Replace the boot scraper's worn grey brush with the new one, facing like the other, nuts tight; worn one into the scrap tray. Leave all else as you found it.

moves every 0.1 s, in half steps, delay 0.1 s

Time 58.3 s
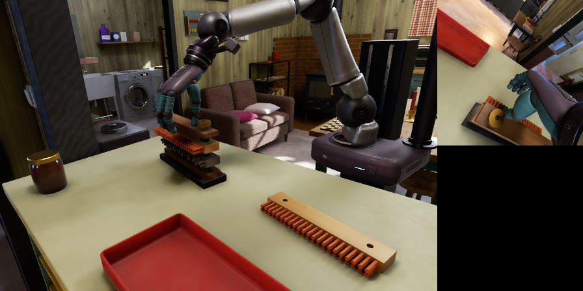C520 R476539403501600500420500440043t511519624i521577626m504577625r487577621l472579609e569470470

R563498506501514502500
R554498539501514502500t504496501
R527500560500512500500t502493501
R495500569500512500500t499493500
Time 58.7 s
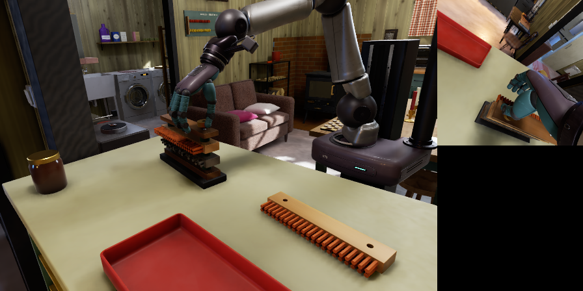C520 R485538405500600500416500446042t519520624i521577626m504577625r487577621l472579609e579466469

R465500557500512500500t496494500
R445500537500512500500t494498500
R441500502500512500500t494503500
R451500472500512500500t497506500
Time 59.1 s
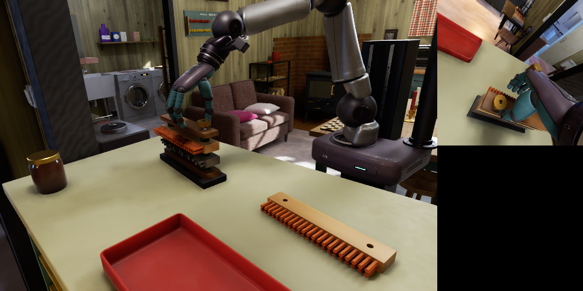C520 R477538412500600500412500452052t514510624i521577626m504577625r487577621l472579609e576467469

R479500450500512500500t499507500
R509498445500512500500t501506500
R540498459500512500500t503505500
R560498482500512500500t504501500
